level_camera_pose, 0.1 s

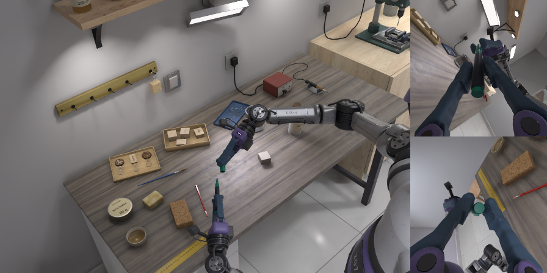R -11 971 969, -63 36 -69, 7 91 41, 15. L -30 999 825, 3 -23 97, 27 -93 -23, 13. Camera 1162, -5 66 75, 100 7 0
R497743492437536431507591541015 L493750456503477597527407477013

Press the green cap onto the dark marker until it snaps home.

R495741490435530430510594531000 L493750456502476597527407476000
